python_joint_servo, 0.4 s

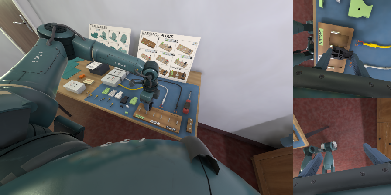R joints -6 111 12 126 110 -83 38, 329 -350 201, 0 0 -100, 0 -100 0, 110. L joints 99 38 -113 113 -90 71 -20, 405 142 59, 0 0 -100, 100 -5 0, 53. Torso joints 355. Base. Head 23 49. Camera 102 30 480, 61 26 -75, 39 -92 0
right.servo_j([-0.101, 1.934, 0.208, 2.194, 1.922, -1.440, 0.656])
right.gripper.move(0.110)
left.servo_j([1.733, 0.671, -1.975, 1.971, -1.572, 1.247, -0.345])
left.gripper.move(0.053)
torso.move(0.355)
base.move(0.000, 0.000, 0.000)
head.move(0.399, 0.849)

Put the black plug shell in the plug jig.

right.servo_j([-0.098, 1.934, 0.209, 2.194, 1.925, -1.443, 0.655])
left.servo_j([1.705, 0.379, -1.922, 1.858, -1.532, 1.244, -0.130])
left.gripper.move(0.044)
torso.move(0.354)
head.move(0.397, 0.849)
